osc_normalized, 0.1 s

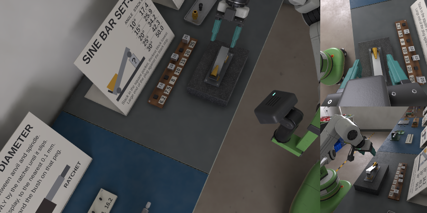R 765 10 218, -10 59 -80, 99 17 0, 60. Camera 455 697 1175, 32 -33 -89, -81 -58 -7

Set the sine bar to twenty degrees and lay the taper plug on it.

[0.001, -0.001, 0.003, 0.000, 0.000, 0.000, -0.28]
